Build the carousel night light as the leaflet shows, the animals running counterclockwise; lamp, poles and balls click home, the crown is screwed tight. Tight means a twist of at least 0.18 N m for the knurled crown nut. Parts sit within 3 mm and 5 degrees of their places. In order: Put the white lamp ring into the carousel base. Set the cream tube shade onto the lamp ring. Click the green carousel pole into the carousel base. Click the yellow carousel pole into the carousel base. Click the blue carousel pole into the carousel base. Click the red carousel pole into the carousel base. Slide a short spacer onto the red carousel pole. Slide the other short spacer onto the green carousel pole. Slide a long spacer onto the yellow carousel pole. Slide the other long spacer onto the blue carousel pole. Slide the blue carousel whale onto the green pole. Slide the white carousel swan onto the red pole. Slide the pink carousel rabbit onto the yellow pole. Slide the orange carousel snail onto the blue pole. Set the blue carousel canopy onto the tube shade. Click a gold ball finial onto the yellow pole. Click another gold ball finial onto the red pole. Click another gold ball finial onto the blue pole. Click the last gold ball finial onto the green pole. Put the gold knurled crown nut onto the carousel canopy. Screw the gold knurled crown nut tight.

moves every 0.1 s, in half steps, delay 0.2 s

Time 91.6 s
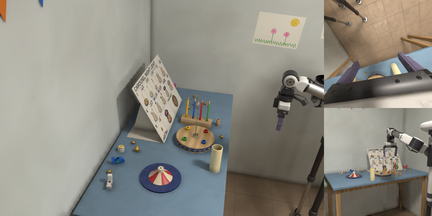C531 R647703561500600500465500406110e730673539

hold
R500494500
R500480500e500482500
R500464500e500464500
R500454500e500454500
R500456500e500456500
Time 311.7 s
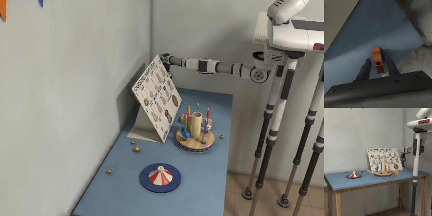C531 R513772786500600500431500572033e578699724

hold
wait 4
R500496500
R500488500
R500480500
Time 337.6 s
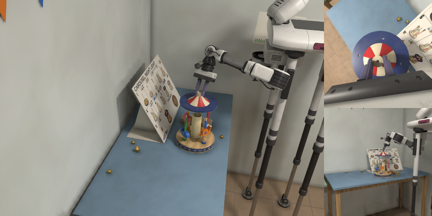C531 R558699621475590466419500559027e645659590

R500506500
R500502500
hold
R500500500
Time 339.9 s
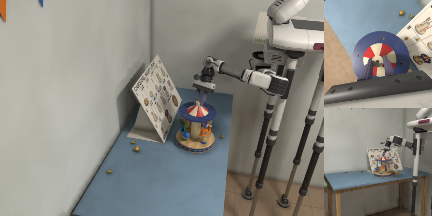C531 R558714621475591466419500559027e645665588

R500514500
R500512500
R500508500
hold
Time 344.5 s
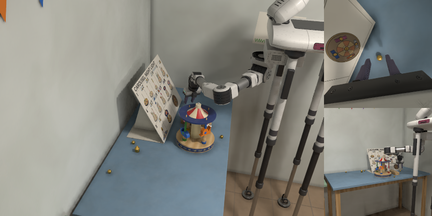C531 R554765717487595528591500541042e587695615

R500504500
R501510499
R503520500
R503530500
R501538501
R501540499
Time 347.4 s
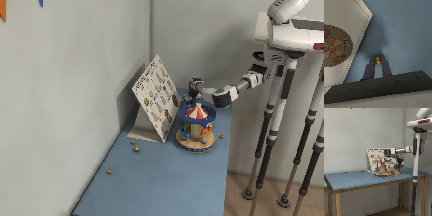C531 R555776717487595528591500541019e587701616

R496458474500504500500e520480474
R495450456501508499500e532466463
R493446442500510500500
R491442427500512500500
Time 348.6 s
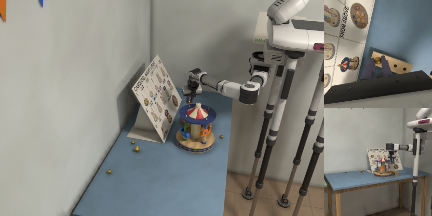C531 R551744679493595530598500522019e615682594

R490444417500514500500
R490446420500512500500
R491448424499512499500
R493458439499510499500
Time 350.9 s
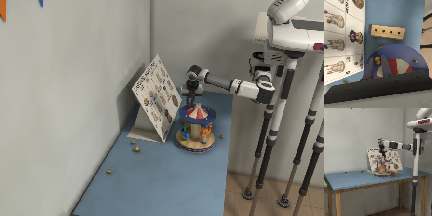C531 R548723639499595530600500503019e631678588

R500512500
R500512500
R500510500
R500506500
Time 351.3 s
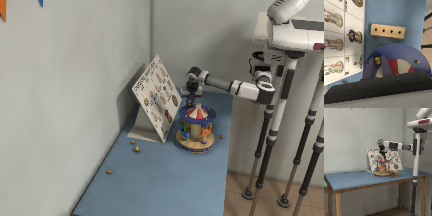C531 R548726639499595530600500503019e632679588

R500504500
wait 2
R500510500
R500516500
R500520500
R500522500
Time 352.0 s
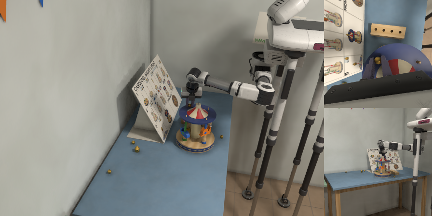C531 R548727639499595530600500503019e632679588

R500516500
R500508500
R500500500
R500494500
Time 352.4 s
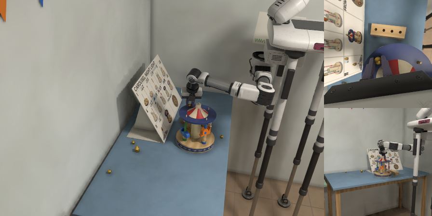C531 R548727639499595531600501503019e632680588

R500492500
hold
hold
R500496500
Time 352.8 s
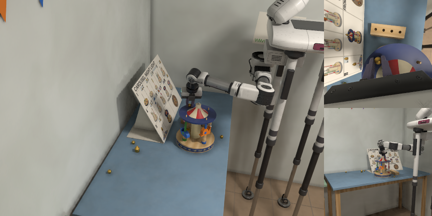C531 R548727639499595530600500503019e632680588

R500500500500500500514
hold
hold
hold
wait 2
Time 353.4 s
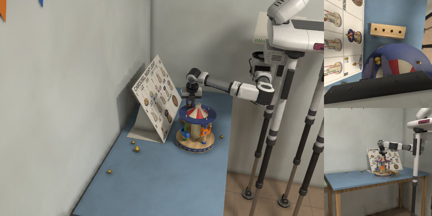C531 R548727639499595530600500503026e631679588

hold
R501500499
R500496497
R499488499
R496480501500500500510
R491474508
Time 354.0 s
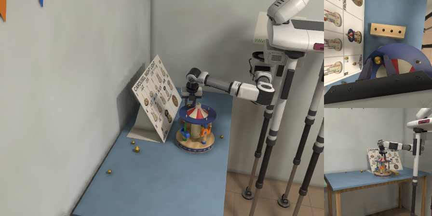C531 R548727639499595530600500503033e632679588

R485468519
R472464538
R462466556
R458472564
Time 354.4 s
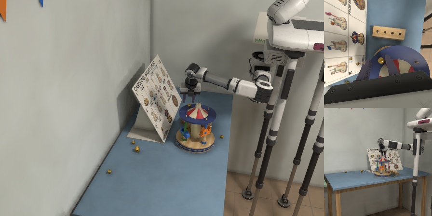C531 R545721642499595530600500503043e629677589

R461480559
R469486547
R478490533
R489494521
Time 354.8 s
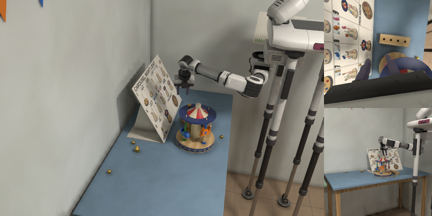C531 R537715654499595530600500503043e617672594

R495496510
hold
hold
hold
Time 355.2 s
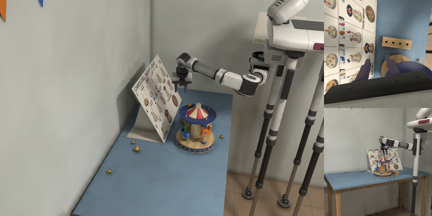C531 R535714658499595530600500503043e613671597

hold
B500502500
B500505500
B500509500
B500512500
B500514500
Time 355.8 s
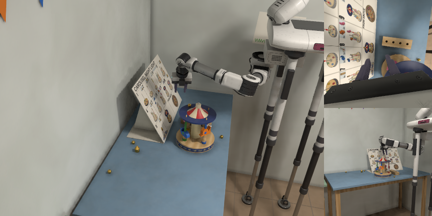C531 R534714657499595530600500503043e612671596

B500516500
B500519501
B500522501
B500525500
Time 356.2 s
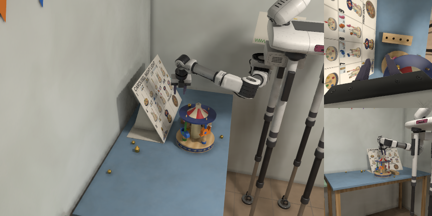C531 R533714651499595530600500503043e611671590

B500527500
B500529501
B500531501
B500533500
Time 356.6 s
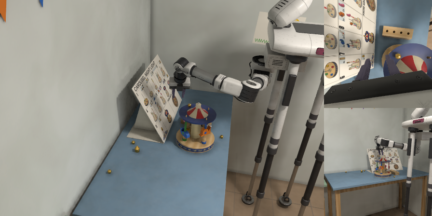C531 R530714640499595530600500503043e609671580

B500535500
B500537501
B500539501
B500540501
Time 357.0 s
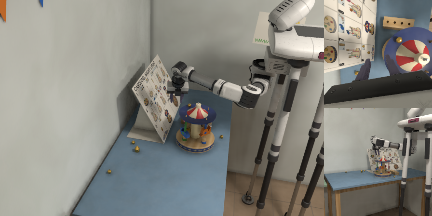C531 R527714625499595530600500503043e606671566

B500542500
B500543500
B500544501
B500544501
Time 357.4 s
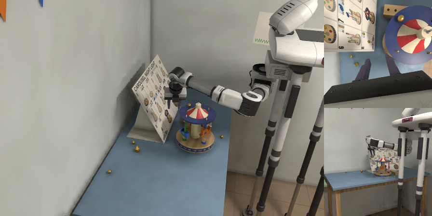C531 R523714608499595530600500503043e602671549

B500545501
B499546500
B499547501
B500546501
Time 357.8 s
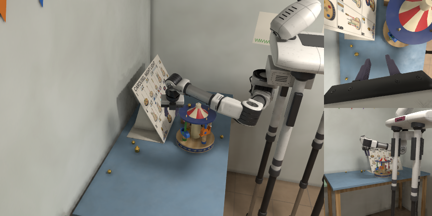C531 R519714589499595530600500504043e598671530

B500546501
B500546500
B500546500
B500545501
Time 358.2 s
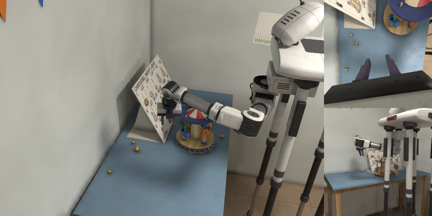C531 R514714569499595530600500504043e594671510

B500545501
B500544501
B500543501
B500541501
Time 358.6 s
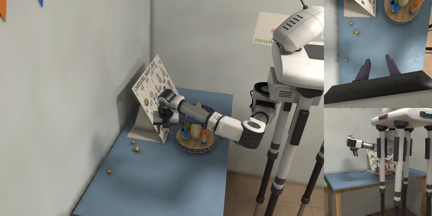C531 R510714549499595530600500504043e589671491

B500540500
B500538500
B500537501
B500535501
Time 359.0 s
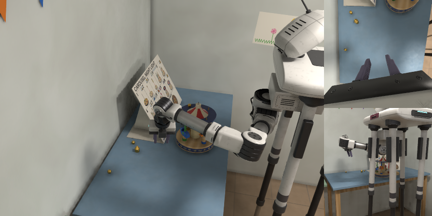C531 R506714532499595530600500504043e586671474

B500533500
B500531500
B500528501
B500526501
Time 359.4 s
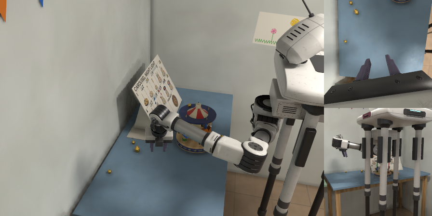C531 R503714517499595530600500504043e582671459

B500524500
B500522500
B500519500
B500516500
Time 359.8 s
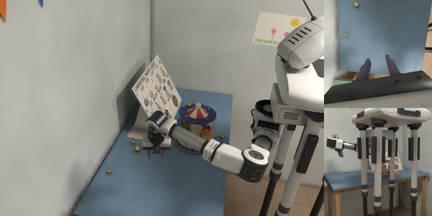C531 R501714507499595530600500505043e580671447

B500513500
B500510501
B500508501
B500505500
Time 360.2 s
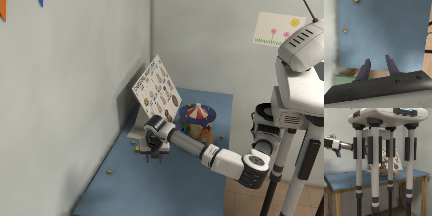C531 R499714500499595530600500505043e578671440

hold
hold
hold
hold
